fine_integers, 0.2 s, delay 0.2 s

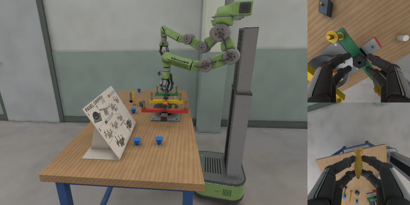R 601 -441 365, 0 0 -100, -100 5 0, 11, tips 19 -13 147, 18 13 147, -18 6 144, -18 -5 144. L 461 117 149, 0 0 -100, -49 -87 0, 37, tips 18 26 147, 18 -26 147, -18 -26 147, -18 26 147. Base. Camera 171 1609 572, 25 -91 -33, -97 -25 -2
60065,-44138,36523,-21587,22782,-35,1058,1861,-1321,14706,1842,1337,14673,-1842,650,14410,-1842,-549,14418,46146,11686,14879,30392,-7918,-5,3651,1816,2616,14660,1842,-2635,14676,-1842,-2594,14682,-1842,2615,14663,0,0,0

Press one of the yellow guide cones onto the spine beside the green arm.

57591,-34210,33883,-23633,20725,-49,0,1860,-368,14321,1942,-158,14072,-1842,9,14121,-1842,87,14129,46567,14302,20802,31244,-2764,56,4821,1816,3166,14660,1842,-3184,14676,-1842,-3193,14682,-1842,3164,14663,9,-4,-3
